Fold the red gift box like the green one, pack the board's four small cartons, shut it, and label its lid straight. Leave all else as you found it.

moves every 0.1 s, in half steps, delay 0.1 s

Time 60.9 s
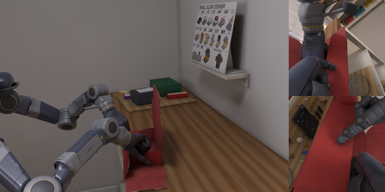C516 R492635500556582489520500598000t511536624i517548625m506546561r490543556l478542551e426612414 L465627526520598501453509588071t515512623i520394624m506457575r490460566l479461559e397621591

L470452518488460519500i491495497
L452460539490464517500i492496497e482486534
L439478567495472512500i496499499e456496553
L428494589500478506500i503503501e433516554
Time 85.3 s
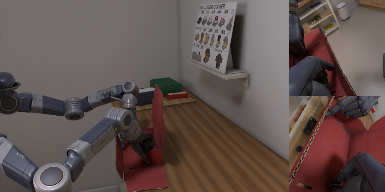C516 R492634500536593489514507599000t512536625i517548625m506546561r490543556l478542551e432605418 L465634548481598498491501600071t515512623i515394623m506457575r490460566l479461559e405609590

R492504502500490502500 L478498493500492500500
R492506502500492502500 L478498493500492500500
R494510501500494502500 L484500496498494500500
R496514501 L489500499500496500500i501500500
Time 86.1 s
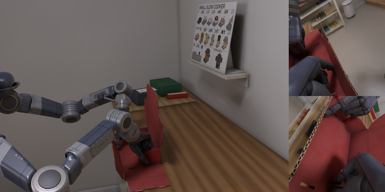C516 R491635501538592492508505600000t511536624i517548624m506546560r490543556l478542551e431606418 L461634547482598497484501599071t515512623i515394623m506457575r490460566l479461559e401613593

L508452508501488489500
L493432512502474477500
L470432520502462475500
L449444525503454479500e436524549
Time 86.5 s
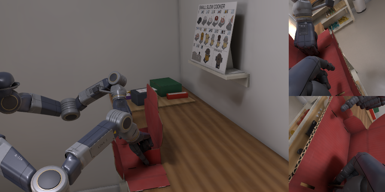C516 R491635501538592492508505600000t511536624i517547624m506546560r490543556l478542551e431607418 L461622549493600496471502596071t515512623i515394623m506457575r490460566l479461559e400611596

L424472540501444487500e414540551
L402498552499436496500
L391508557498434499500
L396508553498438500500
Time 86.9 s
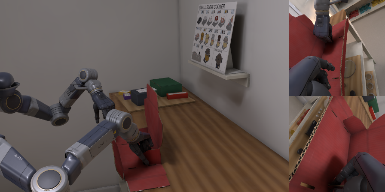C516 R491635501538592492508505600000t511536624i517547624m506546560r490543556l478542551e431607418 L443617559504600496433505574071t515512623i516394623m506457575r490460566l479461559e381620606

L436506531500460502500
L480504509500486502500
hold
hold
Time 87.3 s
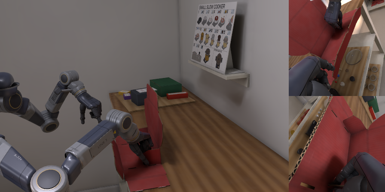C516 R491635501538592492508505600000t511536624i517547624m506546560r490543556l478542551e431607418 L432618565505600497417506555071t515512623i516394623m506457575r490460566l479461559e367628607

hold
hold
L502500500
L504500499
hold
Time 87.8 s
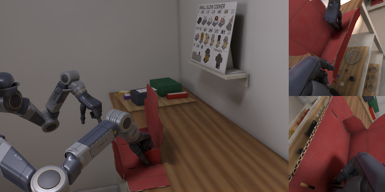C516 R491635501538592492508505600000t511536624i517547624m506546560r490543556l478542551e431607418 L432618565505600497417506556071t515512623i516394623m506457575r490460566l479461559e367628607

hold
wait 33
L511536503503500503500
L522568507506500507500
L534552512504502507500
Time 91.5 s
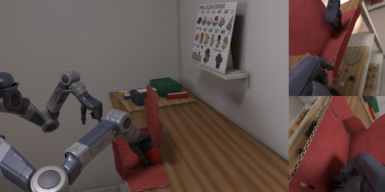C516 R491635501538592492508505600000t511536624i517547624m506546560r490543556l478542551e431607418 L433621565504600498417504556071t515512623i516394623m506457575r490460566l479461559e367629606

L545518513503502503500
L552494511502506501500
L556482508500510500500e541462514
L559480497500512500500i499500500e544460511
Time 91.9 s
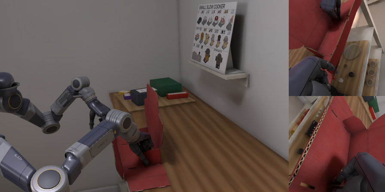C516 R491635501538592492508505600000t511536624i517547624m506546560r490543556l478542551e431607418 L442627568500600500419500558071t515512623i516395624m506457575r490460566l479461559e370628605

L556480484500512500500
L550482469500514498500i499498499
L541484457500514498500
R500530498 L526488448500514498500i500497499
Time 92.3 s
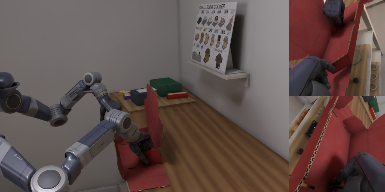C516 R491635501538592492508505600000t511536624i517547624m506546560r490543556l478542551e431607418 L453623565500600500425500566070t515512623i515397624m506457575r490460566l479461559e381620606

L512492441500514498500i500497499
L497502439500514500500i500497499
L485512442500514500500i501498499
L475522449500514500500i501498499
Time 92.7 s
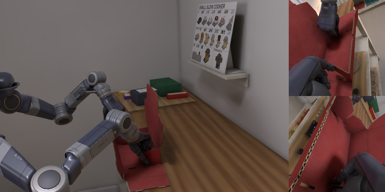C516 R491635501538592492508505600000t511536624i517547624m506546560r490543556l478542551e431607418 L456622553500600500432500574071t515512623i514395624m506457575r490460566l479461559e388618602

L469526458500514500500
L473522476500512500500i501500500e485516500
L483514492i501503501
L491494498i501505501
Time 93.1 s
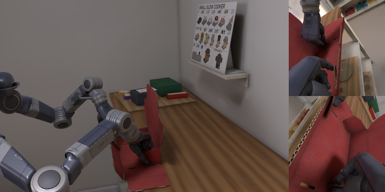C516 R491635501538592492508505600000t511536624i517547624m506546560r490543556l478542551e431607418 L451626544501600500440500580072t515512623i515393623m506457575r490460566l479461559e387622600

L496472499498494500500i501506502
L494456508498486499500i501506502
L485454522495482495500i501507502
L464478553484482486500i500502501
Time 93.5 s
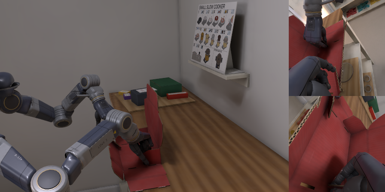C516 R491635501538592492508505600000t511536624i517547624m506546560r490543556l478542551e431607418 L449621544501600499436501577069t515512623i516399625m506457575r490460566l479461559e387620601

L446508580478480479500i499495499
L437522592475480475500i499492498
L441522585477482475500e376586457
L465514550486488485500i500497499e425548465
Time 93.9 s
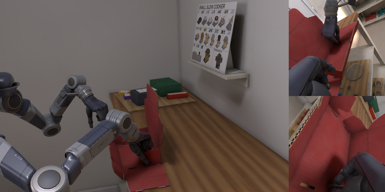C516 R491635501538592492508505600000t511536624i517547624m506546560r490543556l478542551e431607418 L439620559517598486427522565070t515512623i515397624m506457575r490460566l479461559e367634601

L489504515
hold
hold
hold
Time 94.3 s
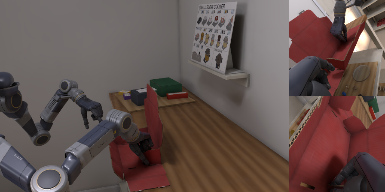C516 R491635501538592492508505600000t511536624i517547624m506546560r490543556l478542551e431607418 L434621565525595481426531560071t515512623i515395624m506457575r490460566l479461559e357641596

hold
hold
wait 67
L505538528488496485500
L506574554478492471500
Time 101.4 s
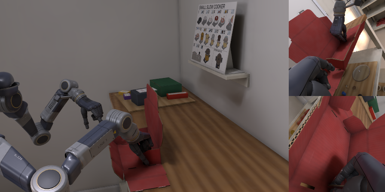C516 R491635501538592492508505600000t511536624i517547624m506546560r490543556l478542551e431607418 L434621565524595481426531560071t515512623i515395624m506457575r490460566l479461559e357640596

L504588563475492465500
L507588560475492467500
L510584549478492471500
L516578537483494475500
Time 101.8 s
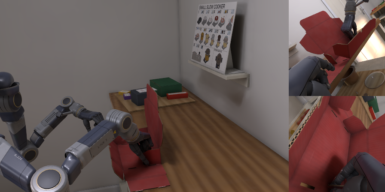C516 R491635501538592492508505600000t511536624i517547624m506546560r490543556l478542551e431607418 L436638577547581466434558547071t515512623i515395624m506457575r490460566l479461559e346654572

L527562524490498484500
L536542513496500491500
L548520508
L551502507500498500500
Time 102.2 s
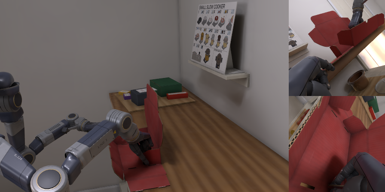C516 R491635501538592492508505600000t511536624i517547624m506546560r490543556l478542551e431607418 L442651583559570460442571539071t515512623i515395624m506457575r490460566l479461559e346655567

L535470501500492500500
L516442492502486500500e497500505
L507426480502480501500
L505424472501476504500
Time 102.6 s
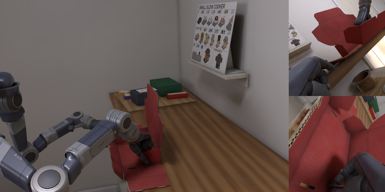C516 R491635501538592492508505600000t511536624i517547624m506546560r490543556l478542551e431607418 L449646583561570463440571537071t515512623i516396624m506457575r490460566l479461559e347654572

L508428459501474504500i499498499
L512436449501472504500
L516444440501470504500i500497499
L519452435501470506500
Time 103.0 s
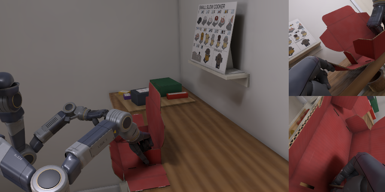C516 R491635501538592492508505600000t511536624i517547624m506546560r490543556l478542551e431607418 L451630575564573476432569525070t515512623i514397624m506457575r490460566l479461559e347655567

L522460432501468506500i501496498
L523470430501468504500i502497499
L521478431500468502500i502498499
L521488431500468502500i502501501
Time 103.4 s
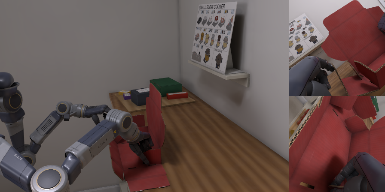C516 R491635501538592492508505600000t511535624i517547624m506546560r490543556l478542551e431607418 L455621562565575493425566508071t515512623i514395623m506457575r490460566l479461559e349655565

L517490446502470500500i500501501
L510494475i499500500
L505500495500494500500
Li500499500
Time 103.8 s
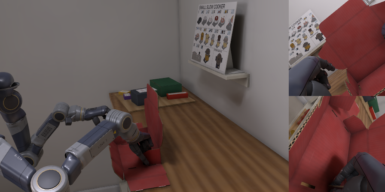C516 R491635501538592492508505600000t511535625i517546624m506546560r490543556l478542551e431607418 L458618551566575506425566494071t515512623i515395624m506457575r490460566l479461559e356655566

hold
L501502504
hold
hold
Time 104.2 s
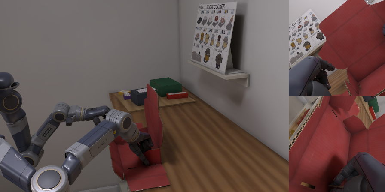C516 R491635501538592492508505600000t511535625i517546624m506546560r490543556l478542551e431607418 L458618551565575506425566493071t515512623i515394624m506457575r490460566l479461559e356655566

hold
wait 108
R500524498 L511502518501514520500
R500520500 L520504536504530540500
R500514500 L524504547505538550500e597434603
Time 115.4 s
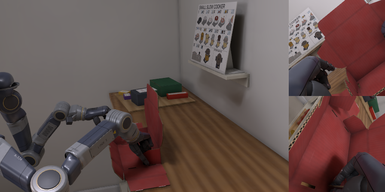C516 R491635501538592492508505600000t511536625i517547624m506546561r490543556l478542551e431607418 L459619552561579504421561496071t515512623i515394624m506457575r490460566l479461559e360653570

R498506500 L525504549506542556500
R498500500 L526510537504538548500
R498500500 L523530519502524531500
R496500501 L520544499500512515500
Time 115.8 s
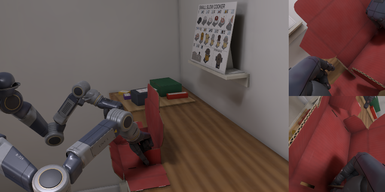C516 R491635501537592491508506599000t512536625i517547624m506546561r490543556l478542551e431606418 L464622562526596495407527524071t515512623i515394624m506457575r490460566l479461559e379637590

L512540482
L505528472
L502514467
R498506500 L500504469
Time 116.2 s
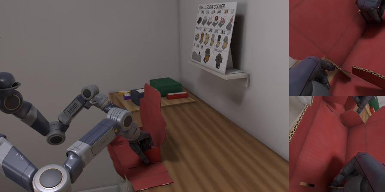C516 R491634501537593491508506600000t511536624i518547624m506545561r490543556l478542551e431606418 L467630559519598493406521529071t515512623i515394624m506457575r490460566l479461559e380638588

R500512498 L499500482
R500520498
R500528498
R502530500 L499500502
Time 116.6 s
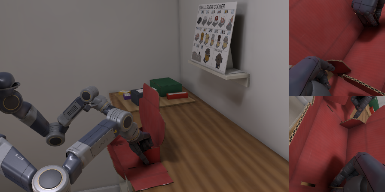C516 R490635501537592492508506600000t510536624i518546624m506545561r490543555l478542551e431607418 L467630555520598494406521528071t515512623i515395624m506457575r490460566l479461559e380638587

R503530497 L498500507
L487496522500502498500
L468490545499504494500
L443488560495510487500
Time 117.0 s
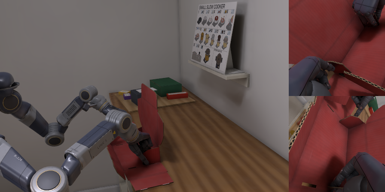C516 R490635501538592493508505600000t510536624i518546624m506545561r490543555l478542551e430607418 L464629559521597493407522529071t515512623i515394624m506457575r490460566l479461559e376640588

L420490560490516476500
L409502556486520469500
L412522553485520465500
L423542553482518463500
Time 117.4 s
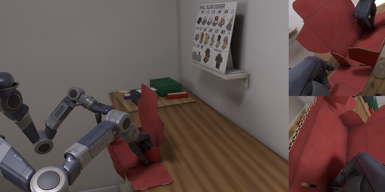C516 R490635501538592492508505600000t510536624i518546624m506545561r490543555l478542551e430607418 L450628570536592484415539536071t515512623i515394624m506457575r490460566l479461559e361648582

L431560553480518464500
L452570545481514468500
R503530497 L489574532488508478500
L513562519493504489500
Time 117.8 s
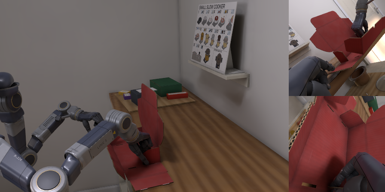C516 R490635501538592492508505600000t510536624i518546624m506545561r490543555l478542551e430607418 L435638580556576467435565538071t515512623i515394624m506457575r490460566l479461559e347656562

L513534509
hold
Li499501500
hold
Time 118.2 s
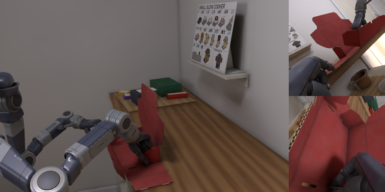C516 R490635501538592492508505600000t510536624i518546624m506545561r490543555l478542551e430607418 L437646583560571464439570537072t515512623i516393623m506457575r490460566l479461559e347656561

hold
Li500502501
L504502501
hold
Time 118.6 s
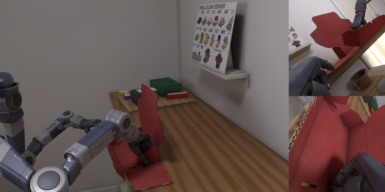C516 R490635501538592492508505600000t510536624i518546624m506545561r490543555l478542551e430607418 L437646583559572464439570537072t515512623i515393623m506457575r490460566l479461559e347656561

hold
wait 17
Li499502500
hold
hold
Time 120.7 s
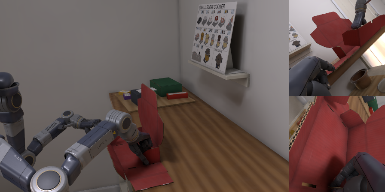C516 R490635501538592492508505600000t510536624i518546624m506545561r490543555l478542551e430607418 L437646583559572464439570537071t515512623i515395624m506457575r490460566l479461559e347656561

hold
Li500501501
hold
hold
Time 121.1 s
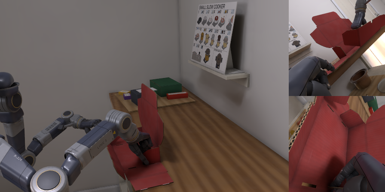C516 R490635501538592492508505600000t510536624i518546624m506545561r490543555l478542551e430607418 L437646583559572464439570537071t515512623i515394623m506457575r490460566l479461559e347656561

Li500502500
hold
hold
hold
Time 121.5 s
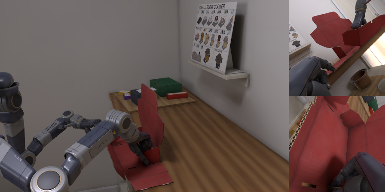C516 R490635501538592492508505600000t510536624i518546624m506545561r490543555l478542551e430607418 L437646583559572464439570537071t515512623i515395623m506457575r490460566l479461559e347656561

Li500503501
Li501505502
Li501507502
Li501508502
Li500509502
Li500509502
Li500510503
Li501512503
hold
hold
hold
hold
hold
hold
hold
hold
hold
hold
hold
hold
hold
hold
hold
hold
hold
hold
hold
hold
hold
Li500510502
hold
hold
hold
hold
hold
hold
hold
hold
hold
hold
hold
hold
hold
hold
hold
Li501510502
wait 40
Li500510502
hold
hold
hold
hold
hold
hold
hold
hold
hold
hold
hold
L502492500
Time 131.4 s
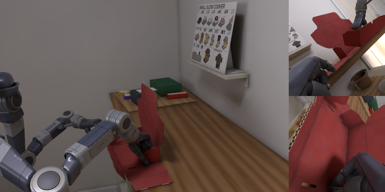C516 R490635501538592493508505600000t510536624i518546624m506545561r490543555l478542551e431607418 L437646583560571464439570537069t515512623i515398624m506457575r490460566l479461559e347656561

L501476498504496507500
L501456487513486528500
L506442474521474548500i500504501
L522442465525470558500i500491498e534474594
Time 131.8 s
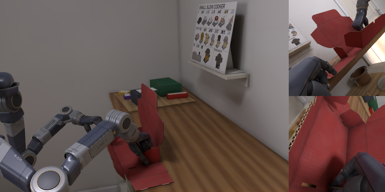C516 R490635501538592492508505600000t510536624i518546624m506545561r490543555l478542551e431607418 L437639581551582473427558536065t515512623i515408626m506457575r490460566l479461559e349655566

L540452463524470562500i500487497e571448633
L565468463520472563500i500488497
L587482461516474562500
L591490462513476561500
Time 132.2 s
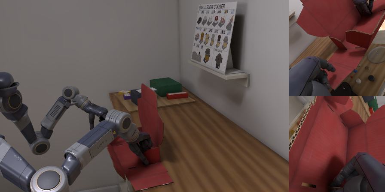C516 R490635501538592492508505600000t510536624i518546624m506545561r490543555l478542551e431607418 L444631575517598494405518527070t515512623i515396624m506457575r490460566l479461559e363645588

L584496464513478552500
L554512476508486533500
L520530491
R501524498 L504530501
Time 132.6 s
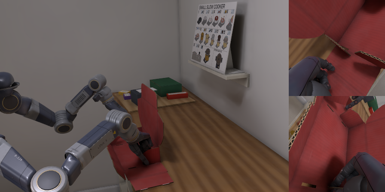C516 R490635501538592493508505600000t510536624i518546624m506545561r490543555l478542551e430607418 L459631568479598502403479512071t515512623i515395623m506457575r490460566l479461559e391625594

R501518498 L502522501
R502508500 L502524501
R502500501 L503522503i499497499
R502500508e507488504 L507522504501504506500i500496499
